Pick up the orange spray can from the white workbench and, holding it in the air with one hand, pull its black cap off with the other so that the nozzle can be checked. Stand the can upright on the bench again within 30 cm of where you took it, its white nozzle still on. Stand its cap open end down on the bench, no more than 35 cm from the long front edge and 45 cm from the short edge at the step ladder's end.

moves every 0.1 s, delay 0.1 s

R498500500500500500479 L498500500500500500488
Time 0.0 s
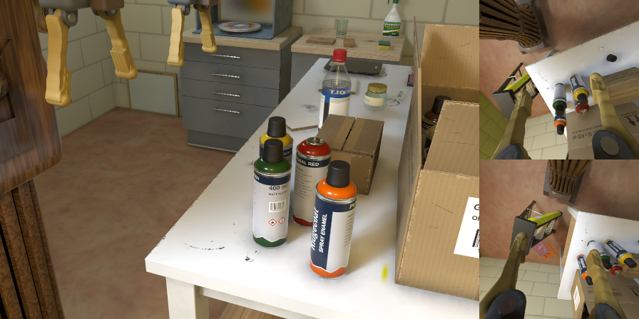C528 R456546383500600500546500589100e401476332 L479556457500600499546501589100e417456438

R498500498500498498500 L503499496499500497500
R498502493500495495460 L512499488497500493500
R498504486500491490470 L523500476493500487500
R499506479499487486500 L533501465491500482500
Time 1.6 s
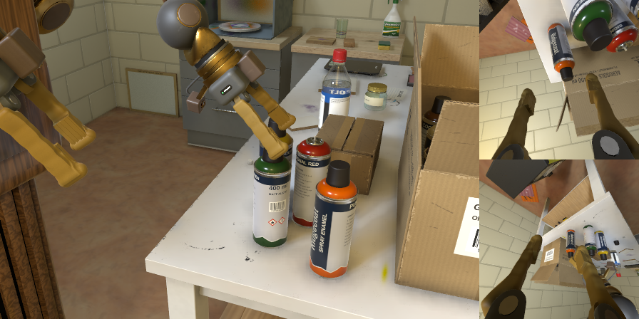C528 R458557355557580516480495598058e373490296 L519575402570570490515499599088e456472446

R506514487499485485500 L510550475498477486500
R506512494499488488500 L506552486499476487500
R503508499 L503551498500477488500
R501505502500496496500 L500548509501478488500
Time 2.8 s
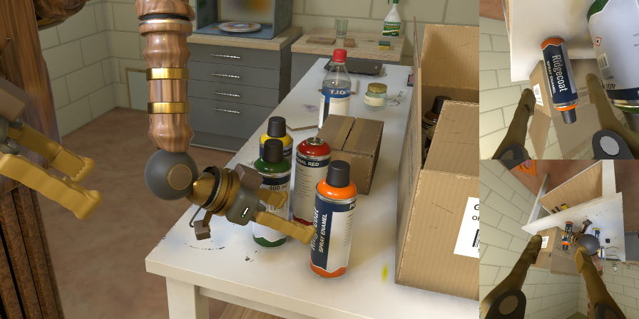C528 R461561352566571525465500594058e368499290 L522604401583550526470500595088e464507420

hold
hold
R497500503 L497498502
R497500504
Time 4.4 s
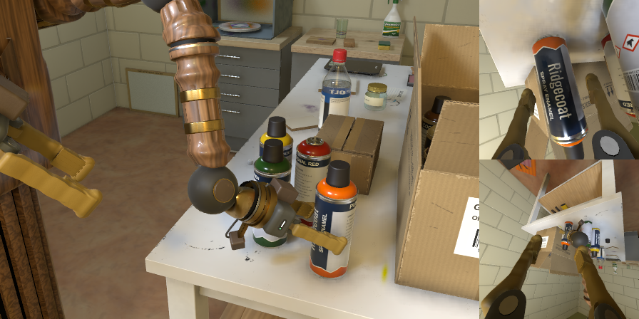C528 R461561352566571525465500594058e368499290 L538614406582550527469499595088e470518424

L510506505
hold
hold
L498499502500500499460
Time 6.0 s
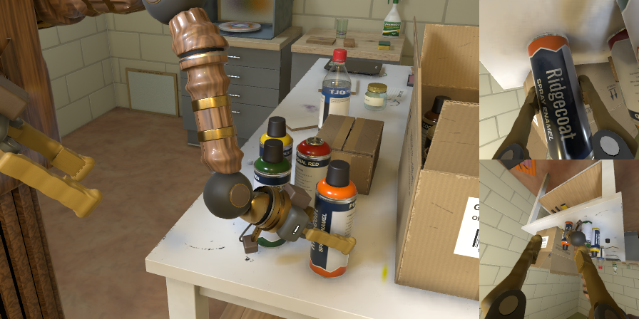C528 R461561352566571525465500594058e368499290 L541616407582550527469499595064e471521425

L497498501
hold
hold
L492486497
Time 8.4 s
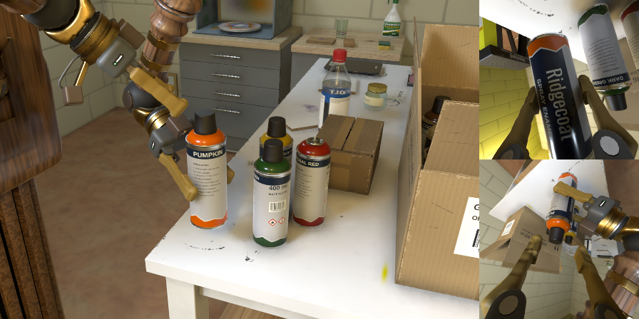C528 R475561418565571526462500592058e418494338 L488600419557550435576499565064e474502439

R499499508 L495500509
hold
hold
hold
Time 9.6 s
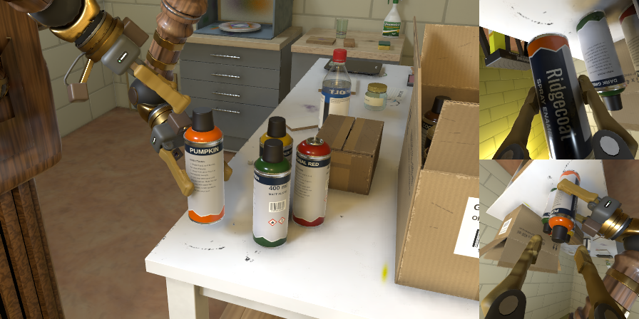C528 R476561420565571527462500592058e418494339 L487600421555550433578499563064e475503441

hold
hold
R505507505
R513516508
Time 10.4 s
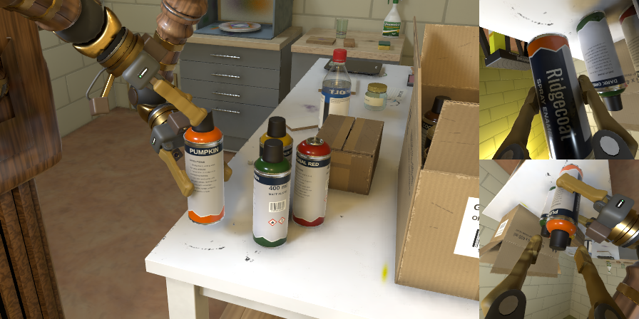C528 R483569423565571528461500592058e422501344 L487600421555550433578499563064e475503441

R508511505500500499500e507520501
hold
R499502502
R498500501500500500460
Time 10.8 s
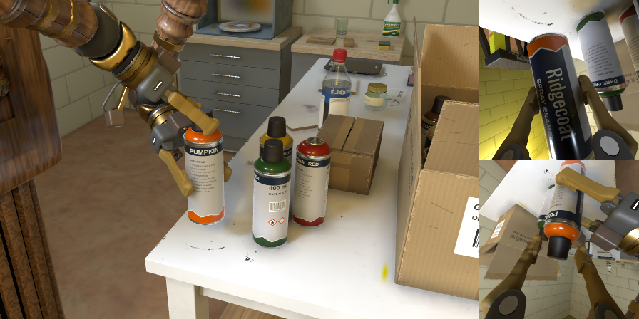C528 R486572424565570528461500592058e424504345 L487600421555550433578499563064e475503441

R498500501500500500460
R498500501500500500460
R497500501500500500464
hold
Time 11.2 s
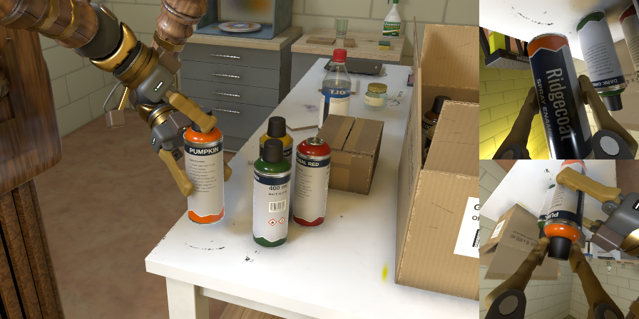C528 R486572424565570528461500592032e424504345 L487600421555550433578499563064e475504441

hold
hold
hold
R497497501 L498501501
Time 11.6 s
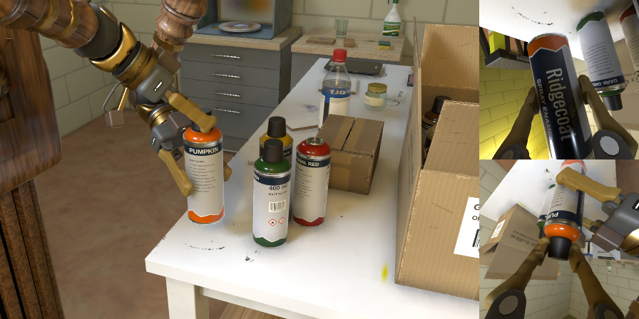C528 R486572424566570528461500592032e424504345 L487600421555549433578499563064e475504441

R497495501 L498502501
R497493501 L498504501
R497491501 L498505501
R497490501 L498506501
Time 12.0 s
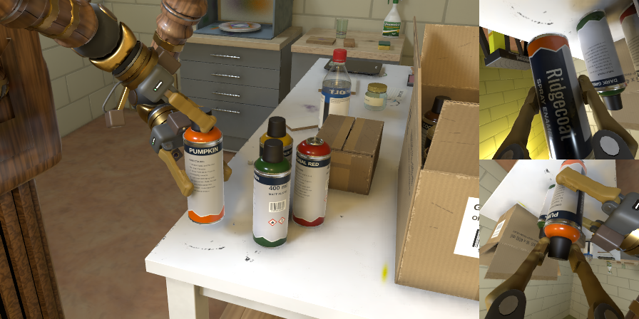C528 R486572424566570527461500592032e424504345 L487600421555549433578499563064e475504441

R497490501 L498506501
R497495500
L497501501
R498497500
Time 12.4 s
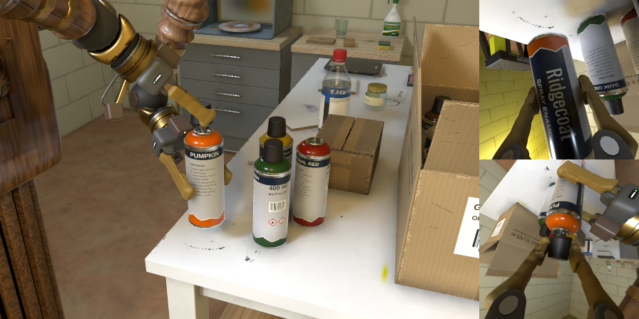C528 R486569424565570528461500592032e423502345 L487602421555550433578499563064e476506441

L497501501
R498498501
hold
hold
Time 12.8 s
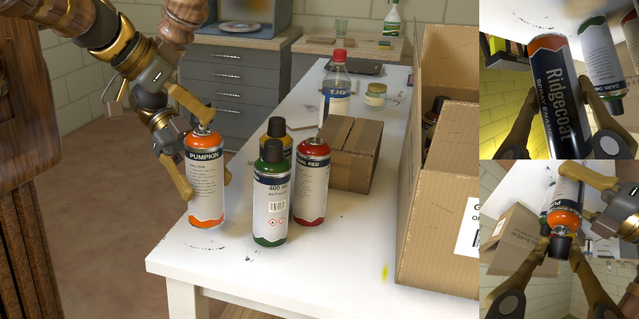C528 R486569424565570528461500592032e423502345 L487603421555550433578499563064e476506441

hold
L498499501
hold
R497499501
R497495501 L497501501
R497491501 L498504502
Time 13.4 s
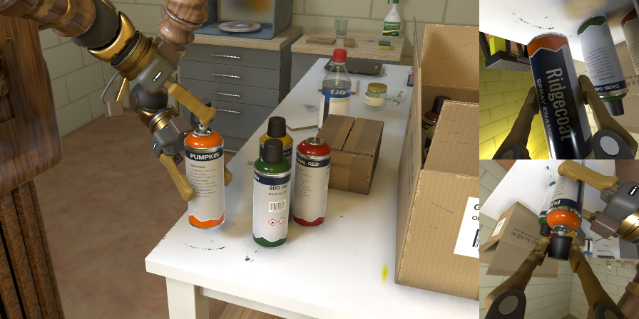C528 R486568424565570528461500592032e423502345 L487603421555550433578499563064e476506441

L499506509500501500500
R499496500 L503507517500503500500
R505507495 L507509529500505500500
R512519489500499500500 L509513537500507500500
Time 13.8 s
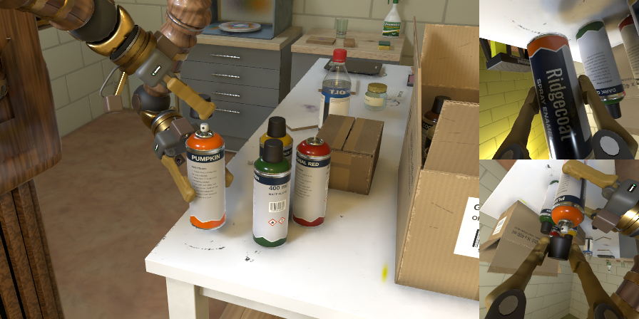C528 R486567424565570528461500592032e422501345 L488605425553550431579499561064e478509443

R518537484 L508520535501507500500
R522552480500498500500e510546486 L505526527501506500500
R521563480500498500500e511554489 L502526516501505500500
R519569481500497500500e510558492 L500522509
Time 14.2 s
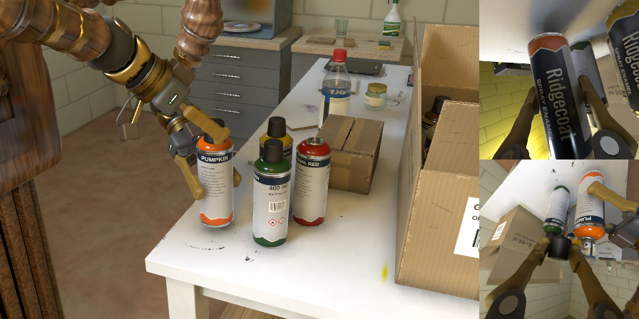C528 R493581418565570529460499591032e425511342 L491612434548550428583499555064e481517450

R515573483e508560496 L498513504
R512574485500497500500e506559499
R510575487e504560505
R508575489500498500500e500559507
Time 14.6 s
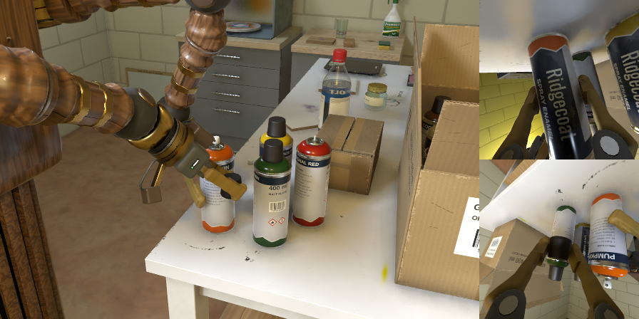C528 R499604413564570531457499590032e427529340 L491616435547550428584499554064e482520450

R505569492499498501500e498556510 L498500501500500500500
R502561495e497549513
R499548497e497538514
R497535499500499500500
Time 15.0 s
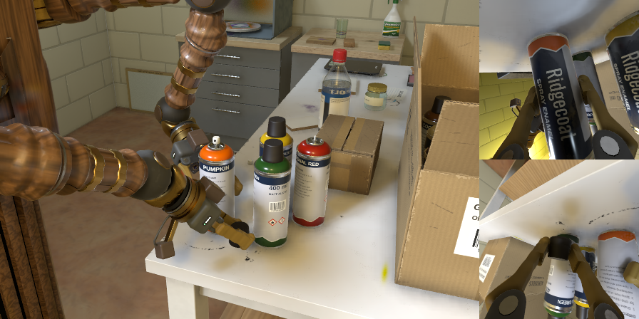C528 R501624411563571532455499589032e426545342 L491616435547550428584499554064e482520450

R496521499
hold
hold
R496502500
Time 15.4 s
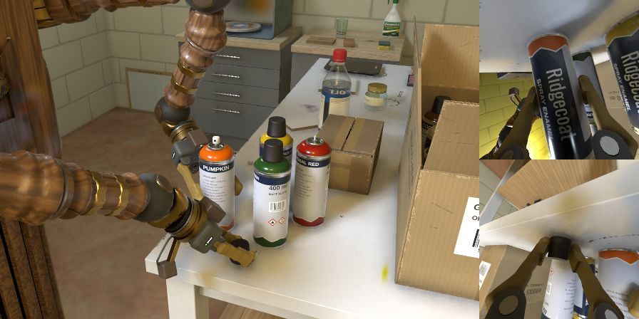C528 R501629411563571533455499589032e425549343 L491616435547550428584499554064e482520450

hold
hold
L499498501
hold
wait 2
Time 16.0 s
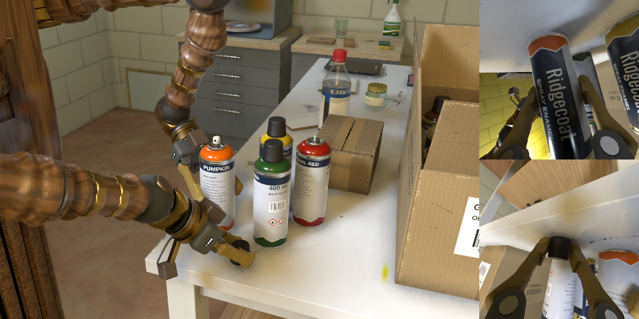C528 R502629411563571533455499589032e425549343 L492616435547550428584499554064e482520450

hold
L497498501500500500535
R496503500 L498499500
R496505500
hold
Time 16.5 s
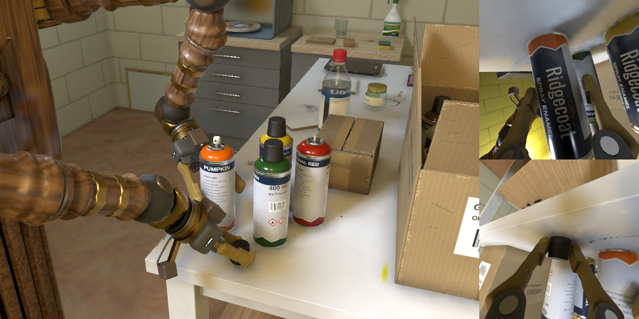C528 R502629411563571533455499589032e425549343 L492615435547550428584499554095e482520450

R496503500499500500526
hold
L497500501
hold
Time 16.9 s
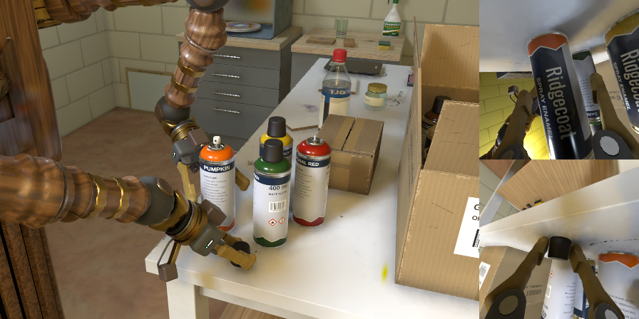C528 R502630411563571532455500589053e425550344 L492615435547551428584499554099e482520450

R495500500 L497499502
R492493498 L493496508
R487483495 L488492516
R481470492 L482484526
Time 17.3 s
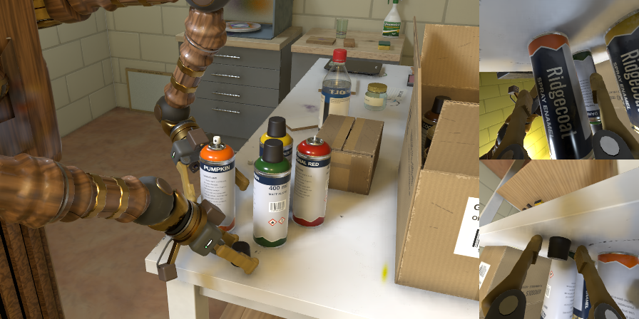C528 R501629410563571532455500589058e425548342 L491615436547551428584499554099e482519451

R476461489500500500500e498471475 L477477533
R474457489e496469473 L476473535
R475459490 L477473533
R480466492 L481477526
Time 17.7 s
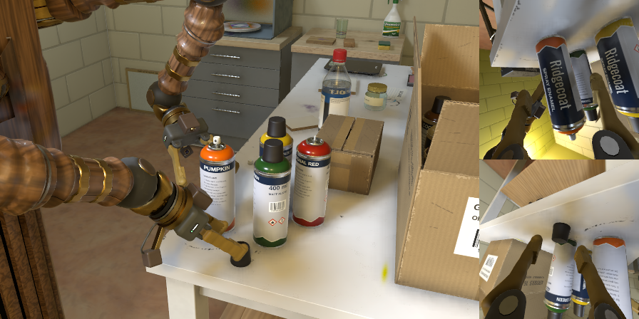C528 R495617407563570532455500589058e424539333 L485608445547551428584499554099e483517457

R484475494 L486482519
R490485497 L491488511
hold
hold
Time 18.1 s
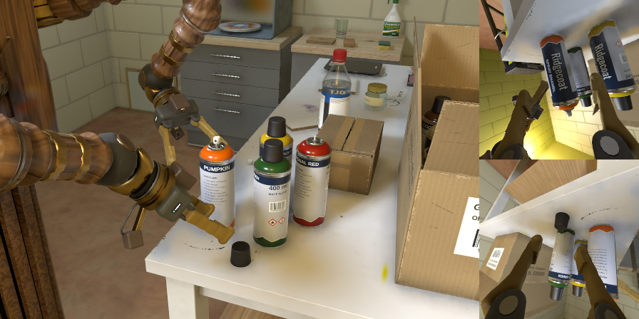C528 R491609405563570532455499589058e423534330 L481602451547551428584499554099e483515460

hold
hold
hold
hold
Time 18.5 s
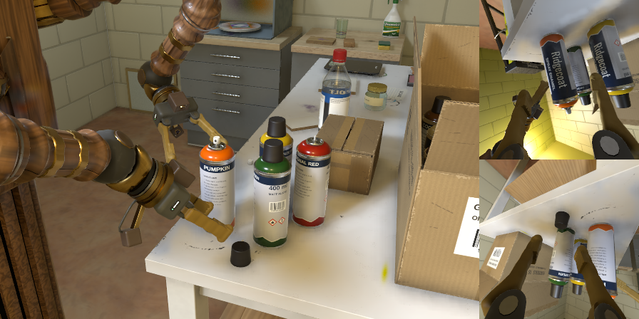C528 R491609405563570532455499589058e423533330 L481602451547551428584499554099e483515460

hold
hold
hold
hold
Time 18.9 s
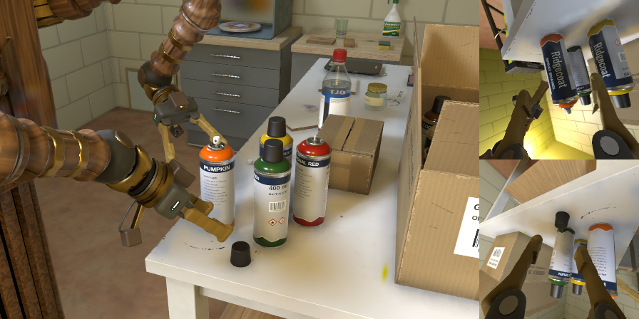C528 R491609405563570532455499589058e423533330 L481602451547551428584499554099e483515460

hold
hold
hold
hold
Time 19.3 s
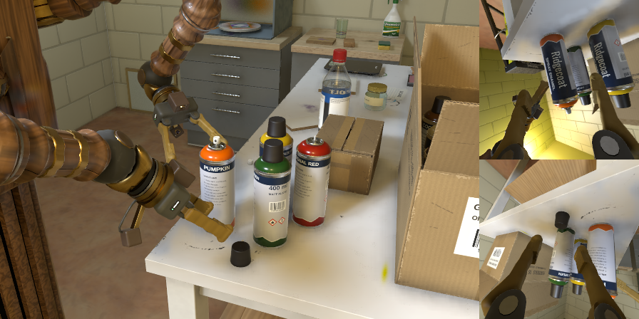C528 R491609405563570532455499589058e423533330 L481602451547551428584499554099e483515460

done
